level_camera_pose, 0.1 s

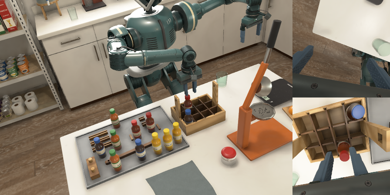R 96 793 1039, 0 100 0, -93 0 -36, 34. L 479 722 1380, 0 100 0, -86 0 -51, 110. Base. Camera 1720, -9 61 79, 99 15 0
R524698510500600500407500464034 L620680595500600500414500449110 B500500500

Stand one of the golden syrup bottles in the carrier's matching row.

R523697499500600500407500464038
